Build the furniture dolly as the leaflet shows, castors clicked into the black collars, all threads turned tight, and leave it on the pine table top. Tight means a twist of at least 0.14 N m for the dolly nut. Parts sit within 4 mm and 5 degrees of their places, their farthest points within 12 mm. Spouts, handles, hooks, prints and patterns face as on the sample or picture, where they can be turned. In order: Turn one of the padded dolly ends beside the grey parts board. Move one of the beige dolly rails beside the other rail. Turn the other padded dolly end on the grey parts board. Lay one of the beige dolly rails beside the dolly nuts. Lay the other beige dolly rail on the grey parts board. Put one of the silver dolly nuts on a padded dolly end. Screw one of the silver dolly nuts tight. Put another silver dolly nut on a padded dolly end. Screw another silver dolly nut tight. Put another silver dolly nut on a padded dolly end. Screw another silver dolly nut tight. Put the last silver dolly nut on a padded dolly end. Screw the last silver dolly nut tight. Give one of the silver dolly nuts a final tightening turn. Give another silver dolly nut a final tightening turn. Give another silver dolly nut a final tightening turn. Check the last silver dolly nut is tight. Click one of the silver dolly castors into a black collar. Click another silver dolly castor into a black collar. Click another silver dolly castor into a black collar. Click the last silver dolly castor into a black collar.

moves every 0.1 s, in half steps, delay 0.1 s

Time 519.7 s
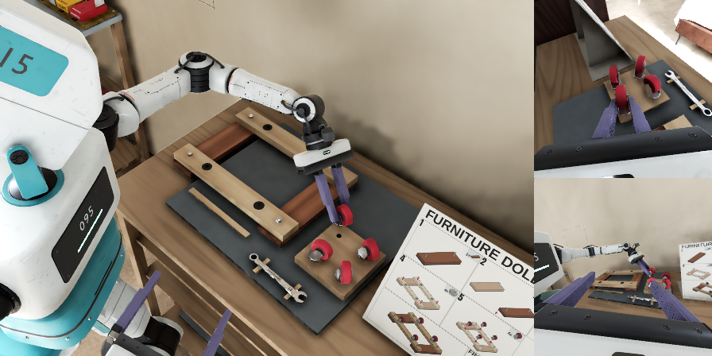C547 R472707375536507593588530464128e387732280 L549747453532573440412500453028e459698526

L493476606498478499500
L492484614498478499500
L493488612498478499500
L493492602498480499500
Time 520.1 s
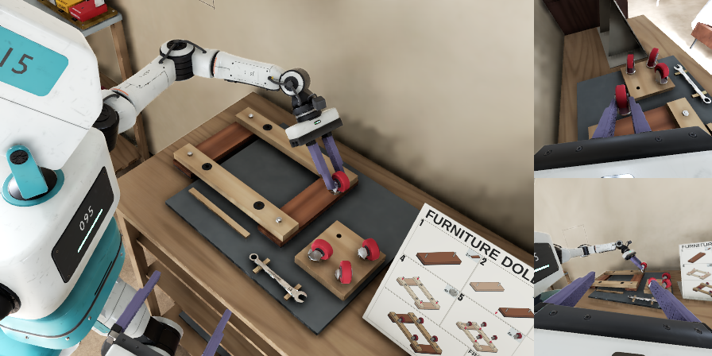C547 R472707375536507593588529464128e387732280 L548742475542572444420500440028e447694534

L494496585499484497500
L496498559499488497500
L498500539500492500500
L498500519
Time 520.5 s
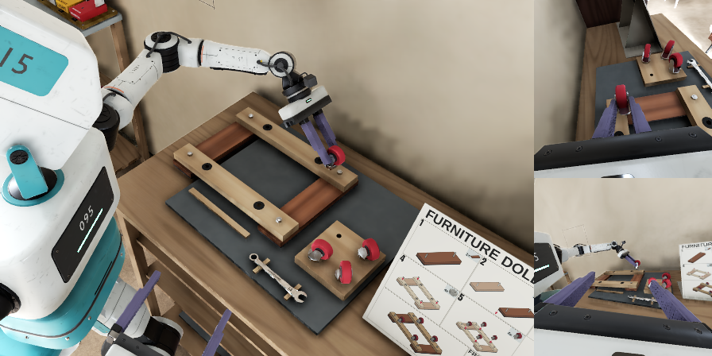C547 R472707375536507593588529464128e387732280 L546741494549570449428500431028e439692537

L499500506
hold
hold
hold
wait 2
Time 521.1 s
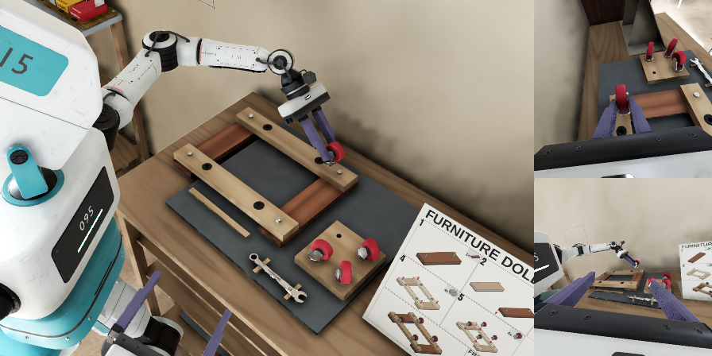C547 R472707375536507593588529464128e387732280 L546741496550571450429500430028e438691538

L495502511
L488504523
L481508540
L477512549500498500500
L479516543
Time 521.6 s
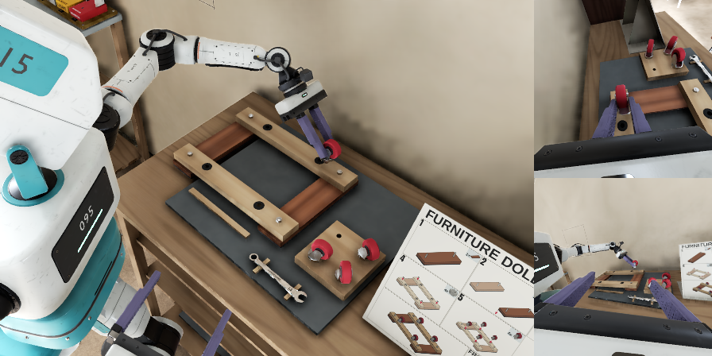C547 R472707375536507593588529464128e387732280 L544742501550571450429500430028e435691538

L488518528
L494518513
L498518504
L500514500
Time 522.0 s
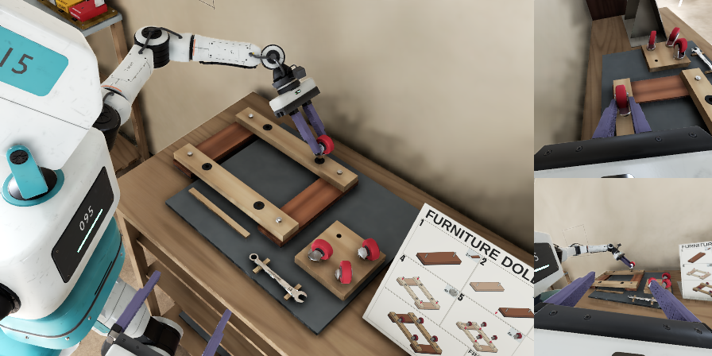C547 R472707375536507593588530464128e387732280 L541746508550571450430500429028e433690539

L501510498
hold
hold
hold
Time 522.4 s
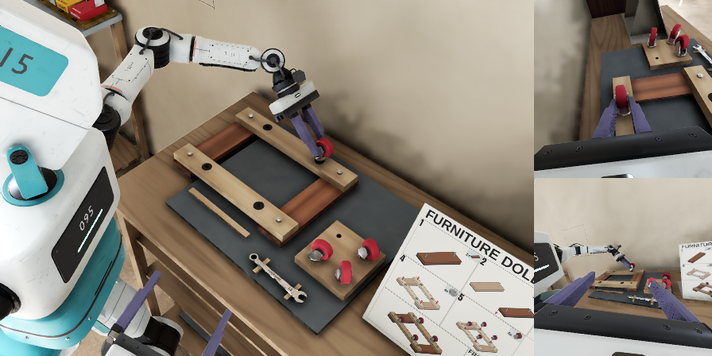C547 R472707375536507593588530464128e387732280 L541748508550571450430500429028e433690539

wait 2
L500504500
L500516500
L500522500
L500518500
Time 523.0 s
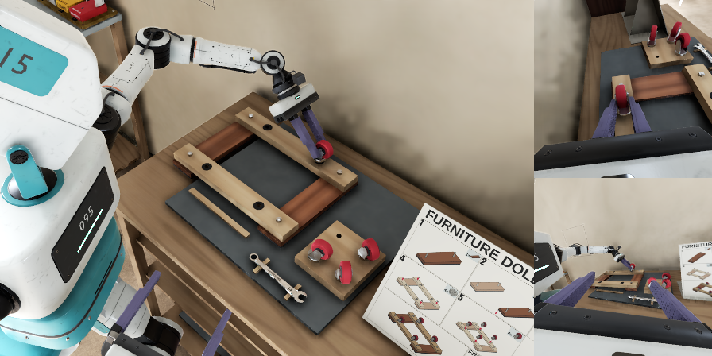C547 R472707375536507593588529464128e387732280 L541750508550571450430500429028e433690539

L500514500
L499516502
L500520500
L499526502
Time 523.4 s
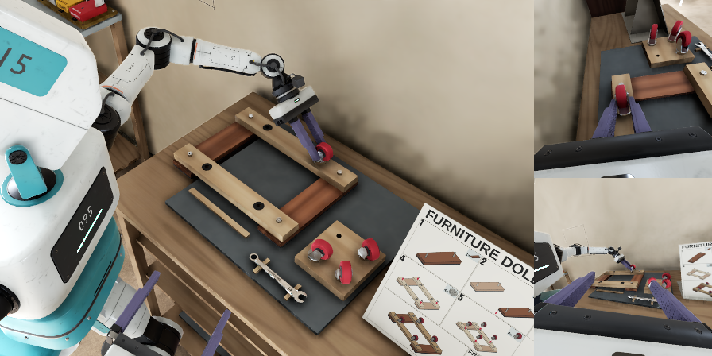C547 R472707375536507593588529464128e387732280 L541752507551570450430500429028e433690539

L499530502
L499536502
L499540502
hold
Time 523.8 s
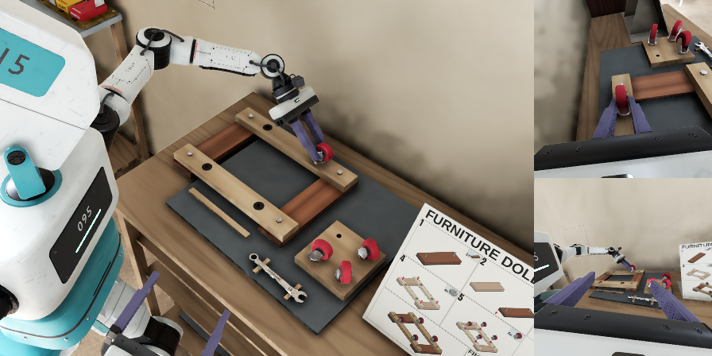C547 R472707374536507593589529464128e387732280 L541752507551570450430500429028e434691539

hold
L499530502
L499522502
L499520502
hold
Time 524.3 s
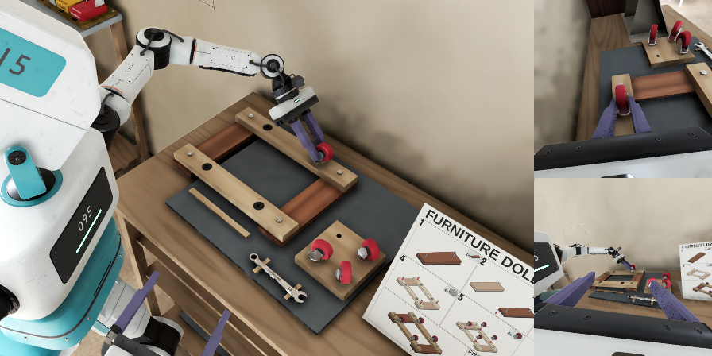C547 R472707375536507593588529464128e387732280 L541752507551570450430500429028e434690539

hold
L499512502
L499504502
L499502502
hold
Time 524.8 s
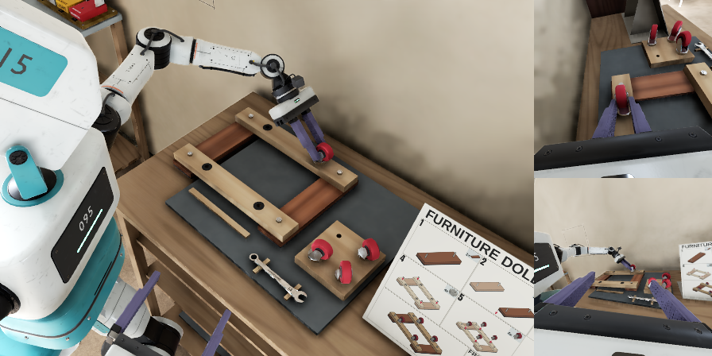C547 R472707375536507593588529464128e387732280 L541752507551570450430500429028e433690539

hold
hold
L499502502501500503520
hold
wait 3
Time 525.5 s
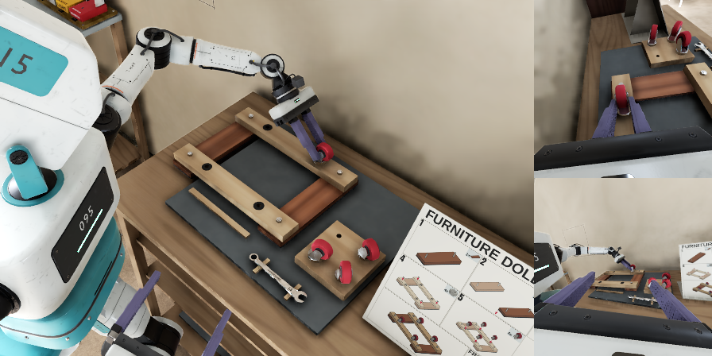C547 R472707375536507593588529464128e387732280 L541752507551570450430500429028e433690539

hold
hold
hold
L497492501
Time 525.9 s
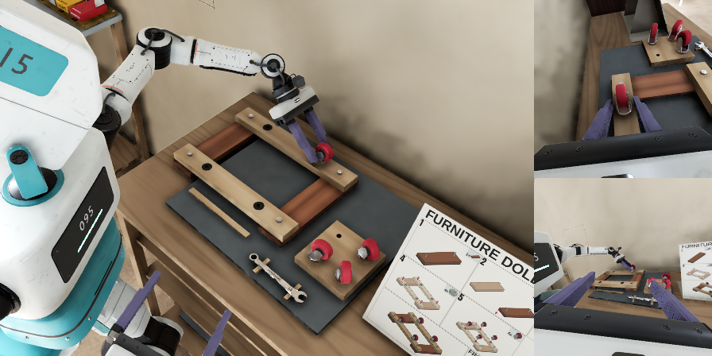C547 R472707375536507593588529464128e387732280 L541752508550571450430500429048e433690539

L494482504
L490468509
L490456509
L493444495502504501500
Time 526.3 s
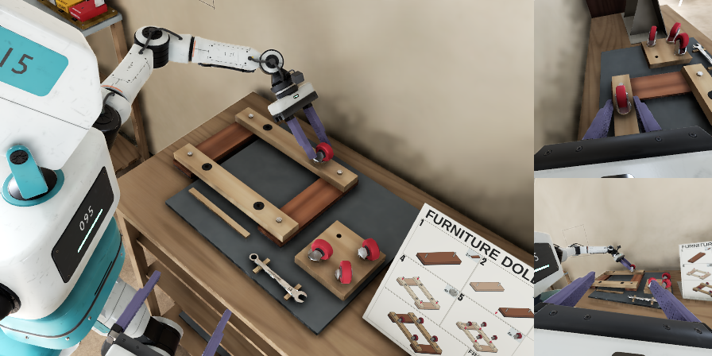C547 R472707375536507593588530464128e387732280 L540748508550571450430500429048e432689539

L501440477500508500500
L513446451500512500500
L523456427502514501500
L531468409502518501500
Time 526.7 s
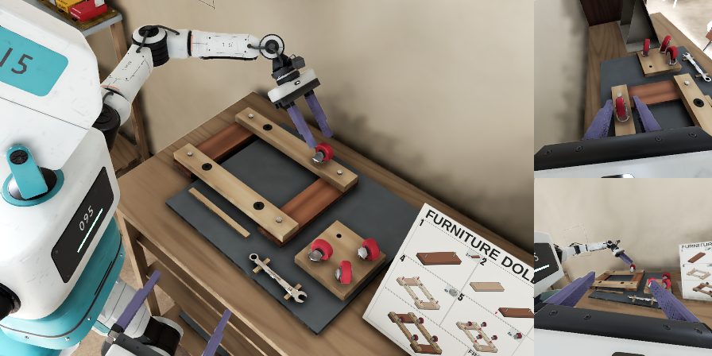C547 R472707375536507593588529464128e387732280 L540736504547571448426500433048e433689539

L535478400500520500500
L537488396500520500500
L537494394502520501500
L537502394502520501500e578510456
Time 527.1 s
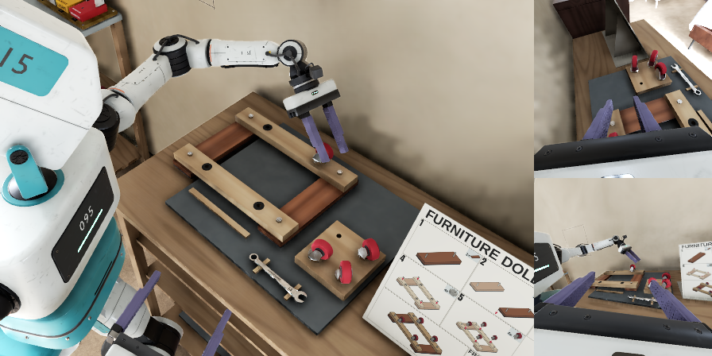C547 R472707375536507593588529464128e387732280 L547731482539572442417500444048e448694534

L537512396502520501500
L536520398500518500500
L534528401500518500500
L529532414502516501500
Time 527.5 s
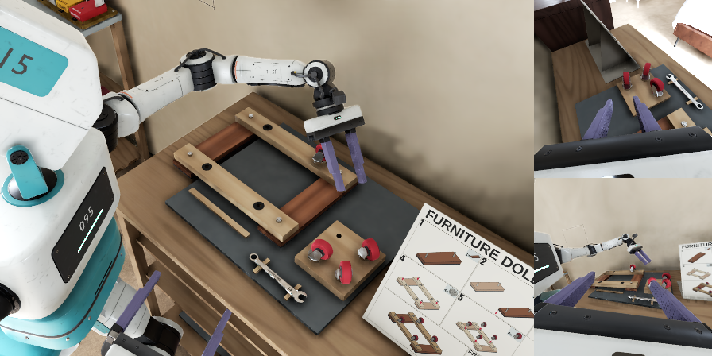C547 R472707375536507593588530464128e387732280 L555733459529573438410500457048e464697522

L523532432502514501500
L515526454501508498500
L509518474501504498500
L505510489500502500500
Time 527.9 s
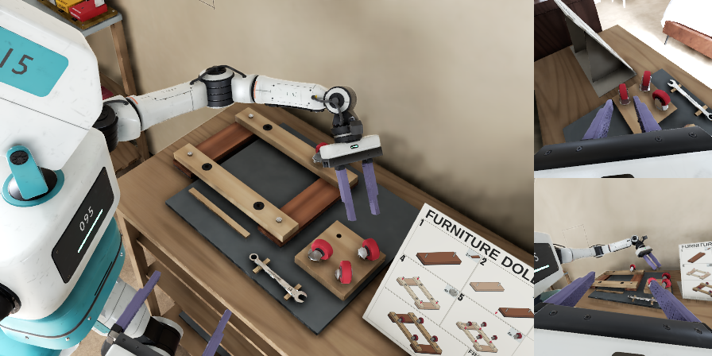C547 R472707375536507593588530464128e387732280 L560739444522574436406500467048e475699511

hold
hold
L500498500
hold
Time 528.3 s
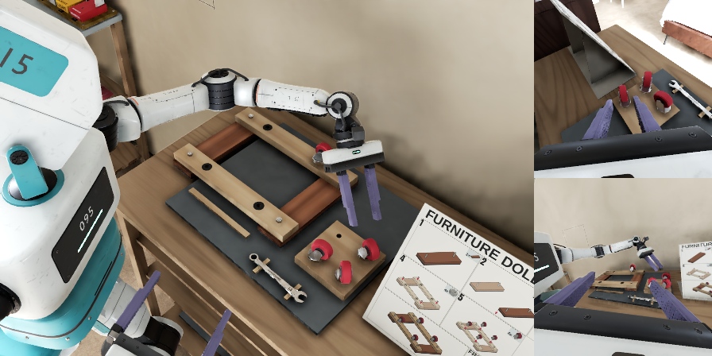C547 R472707375536507593588529464128e387732280 L561740442522574436405500468048e476700510

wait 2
L502508496
L501516492
L504530486498500499500
L506538481
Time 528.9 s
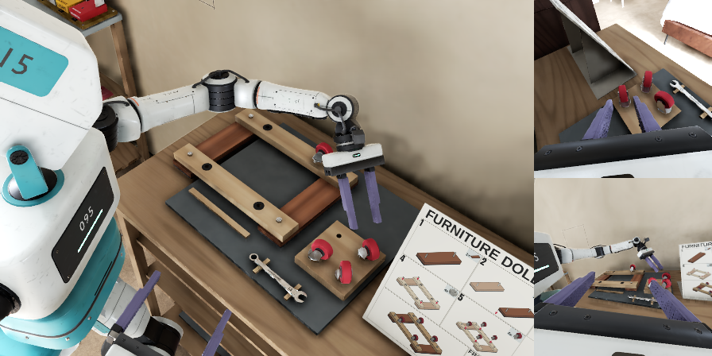C547 R472707375536507593588530464128e387732280 L561743441522573436405500468048e476701509

L507542479
L508540477
L506538476
L507532479
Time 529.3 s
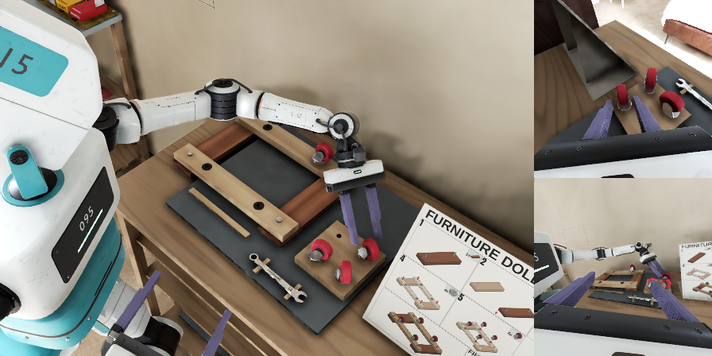C547 R472707375536507593588530464128e387732280 L563752436522573435405500468048e477704506

L505524485
L504516491
hold
hold
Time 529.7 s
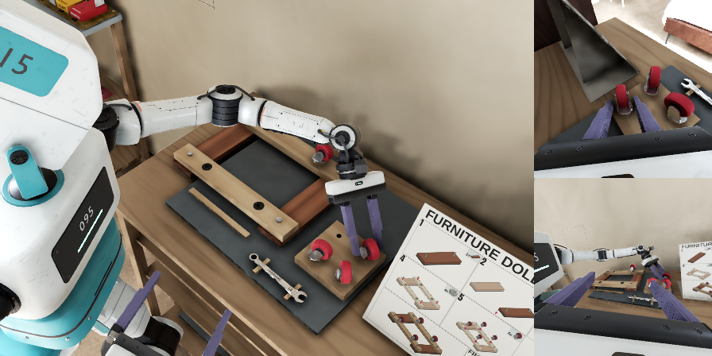C547 R472707375536507593588529464128e387732280 L564756433522573435405500468048e478707504

L500500500501498498460
L500500500501498498460
L500500500500500500460
hold
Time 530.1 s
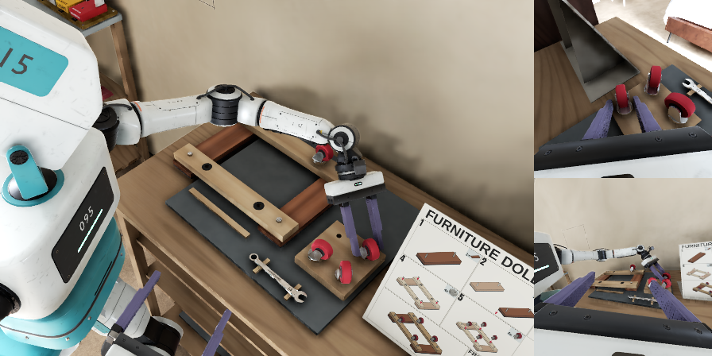C547 R472707375536507593588529464128e387732280 L564756433523573436406501467048e478707504

hold
L502500501500500500471
hold
hold
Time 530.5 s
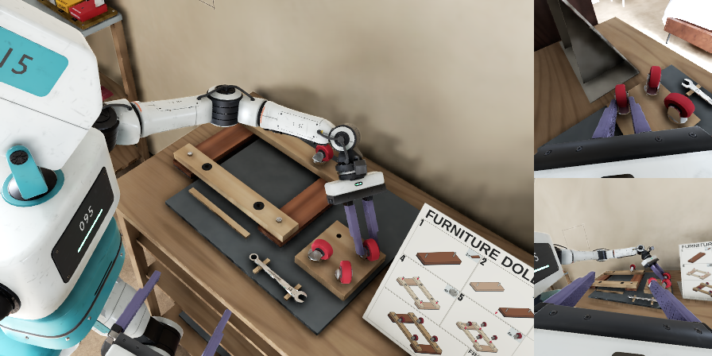C547 R472707375536507593588529464128e387732280 L563756433522573435405500468028e478707504

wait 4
L502496501
L502492501
L502482501
L499474502
L493462501
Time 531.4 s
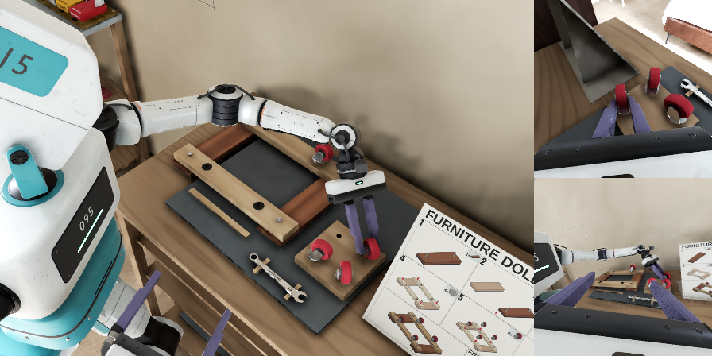C547 R472707375536507593588530464128e387732280 L563755433522573435405500468028e479706504

L485450500
L467436496
L450430494
L441436494
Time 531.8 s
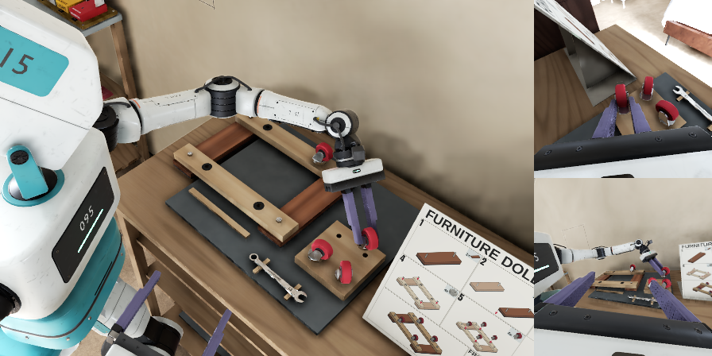C547 R472707375536507593588530464128e387732280 L560744433523573436406500467028e477702508

L440446493
L452462494
L469478495
L486492498
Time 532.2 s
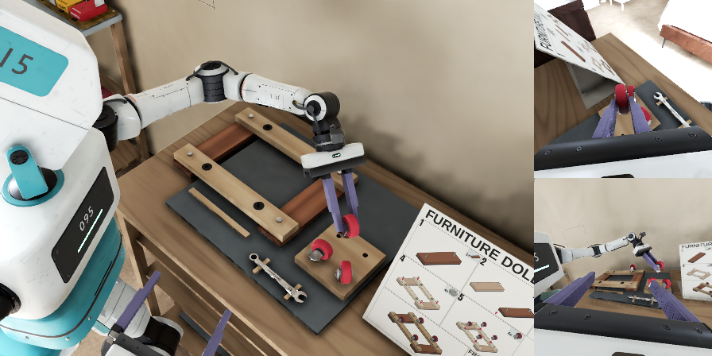C547 R472707375536507593588529464128e387732280 L548732432523573436406501467028e471698516

hold
hold
hold
B500500501
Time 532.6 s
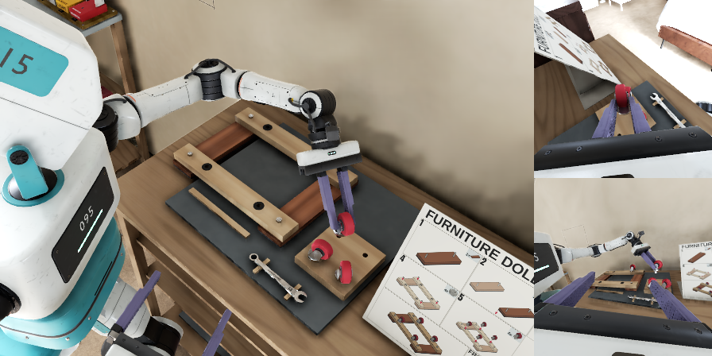C547 R472707375536507593588530464128e387732280 L546731432522573435405500468028e470698517

B500500508
B500500520
B500500535
R501500503 B500500548
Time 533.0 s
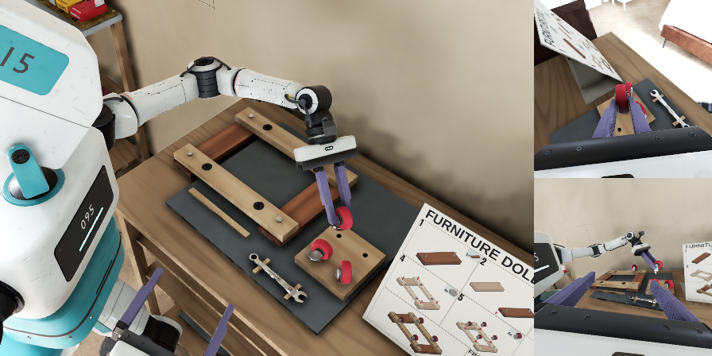C547 R474707378532507594590530467128e390732280 L545732438525573436407500464028e467698519

L498498504 B500500559
B500500566
L499500502 B500500571
B500500572
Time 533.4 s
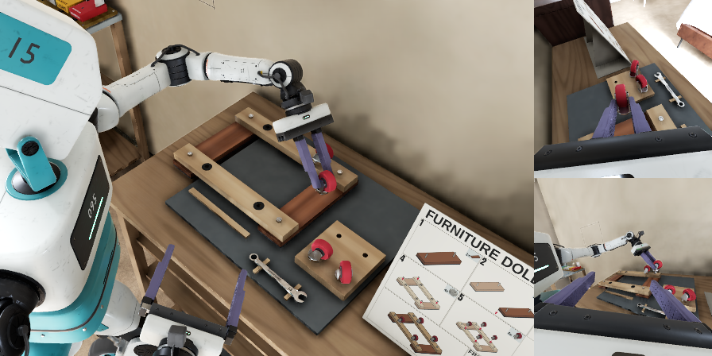C547 R478707395514507599594530485128e412732283 L536731467536573442415500447028e447698531

B500500570
B500500565
B500500557
B500500547
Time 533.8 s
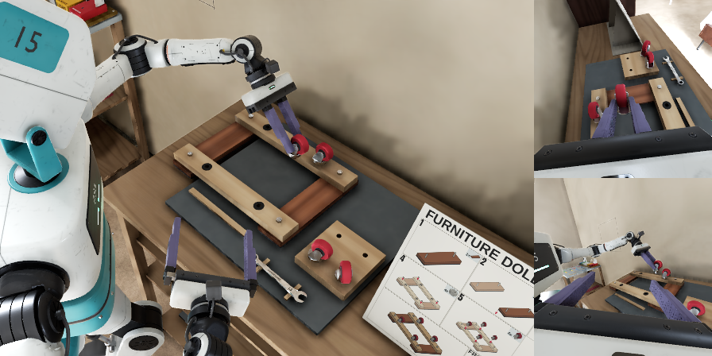C547 R478707413493507600595530504128e438732290 L521732496547573451428500431028e419698540

B500500534
L501500498 B500500519
hold
R499500497 L503498497
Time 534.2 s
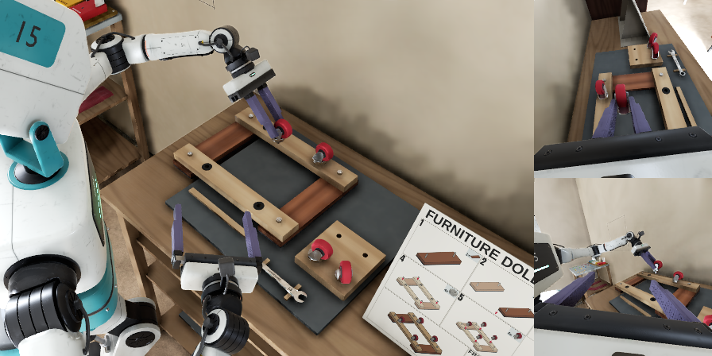C547 R478707421484507599595529513128e451732297 L513732507552573455434500425028e405698543

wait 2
R500500500
hold
L498500499
hold
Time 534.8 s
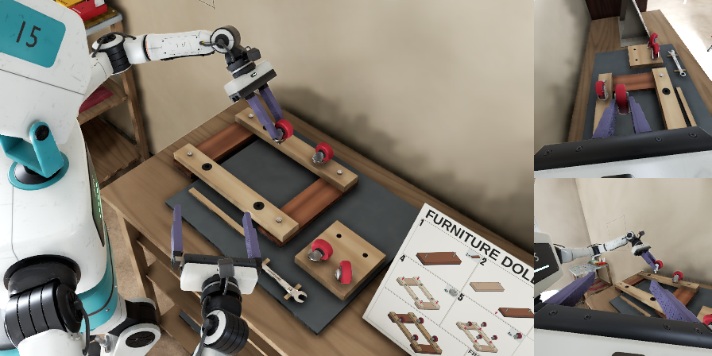C547 R477707421485507599595529513128e450732296 L513731507551573455434500425028e405698543

L500500500
hold
L498500504
L496502514
L494504530498502499500
